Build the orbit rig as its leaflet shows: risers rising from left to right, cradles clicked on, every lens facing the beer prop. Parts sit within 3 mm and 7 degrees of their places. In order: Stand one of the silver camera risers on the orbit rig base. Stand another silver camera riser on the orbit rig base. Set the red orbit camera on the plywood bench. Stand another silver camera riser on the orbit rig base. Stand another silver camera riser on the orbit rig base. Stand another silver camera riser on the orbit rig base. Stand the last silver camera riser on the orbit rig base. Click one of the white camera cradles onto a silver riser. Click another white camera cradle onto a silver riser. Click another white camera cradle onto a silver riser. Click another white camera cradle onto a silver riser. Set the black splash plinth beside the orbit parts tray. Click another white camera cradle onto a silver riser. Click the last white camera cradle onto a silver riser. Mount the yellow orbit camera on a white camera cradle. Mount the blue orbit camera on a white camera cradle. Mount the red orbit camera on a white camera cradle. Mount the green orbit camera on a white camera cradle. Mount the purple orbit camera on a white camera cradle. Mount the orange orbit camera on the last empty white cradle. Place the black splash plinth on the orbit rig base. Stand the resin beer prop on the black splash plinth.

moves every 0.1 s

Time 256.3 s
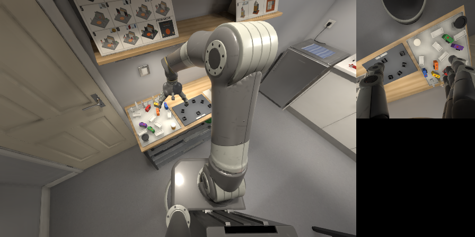C556 R496653382500600500400500499152t500408676i530590678m500590678r470590678e533531307

hold
B501500504
B504500515
B508500530
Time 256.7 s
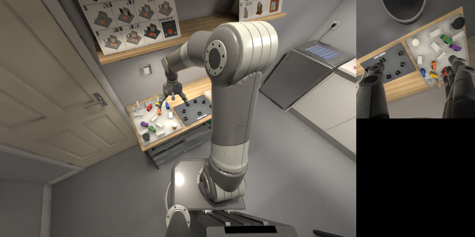C556 R496653382500600500400500499152t500408676i530590678m500590678r470590678e534531307

R498500500 B512500544
B515501555
B518501563
B519501567
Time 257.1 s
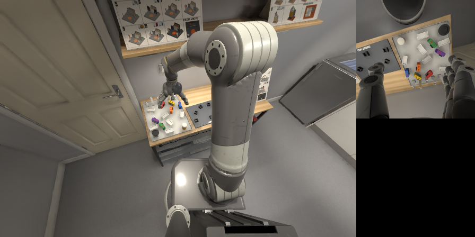C556 R496653382500600500400500499152t500408676i530590678m500590678r470590678e535531306

B519501570
R499500499 B519501570
R499500499 B518501566
B516501558
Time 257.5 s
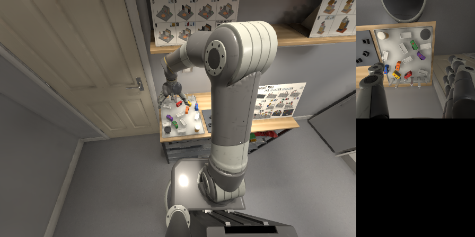C556 R496653382500600500400500499152t500408676i530590678m500590678r470590678e534531306

B514501547
B510500535
R501500500 B506500521
R502499500
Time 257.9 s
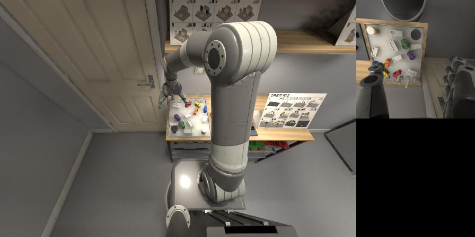C556 R496653382500600500400500499152t500408676i530590678m500590678r470590678e533532307

hold
hold
hold
hold
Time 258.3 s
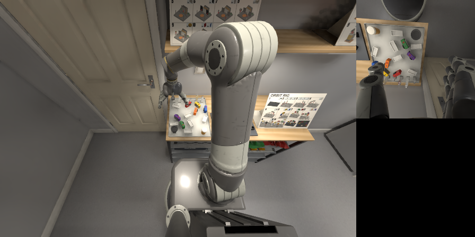C556 R496653382500600500400500499152t500408676i530590678m500590678r470590678e533531307

R500513500t500505500i500494500m500494500r500494500
R501528500t500512500i500488500m500488500r500488500
R500544502
R499554503500501500500t500510499i500490499m500490499r500490499
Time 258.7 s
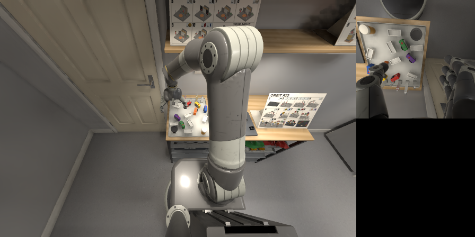C556 R496668383500600499400500499137t500418676i530579678m500579678r470579678e532535313

R500557505500502500500t500508499i500489499m500489499r500489499
R500553509501503500500t500507500i500489500m500489500r500489500
R500541516501508501500t500506500i500488500m500488500r500488500
R499527524501514501500t500507500i500487500m500487500r500487500
